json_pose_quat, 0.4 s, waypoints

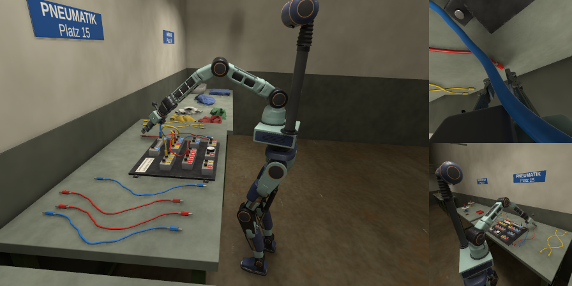R 786 209 929, 70 -4 -71, 6 100 0, 28. Base. Camera -160 1370 1445, 35 -86 -38, -92 -39 4
{"arm": {"position": [0.786, 0.209, 0.929], "rotation": [0.379, 0.028, 0.925, -0.012], "gripper": 0.028}, "base": [0.000, 0.000, 0.000]}

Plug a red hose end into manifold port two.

{"arm": {"position": [0.794, 0.210, 0.904], "rotation": [0.381, 0.029, 0.924, -0.016]}}
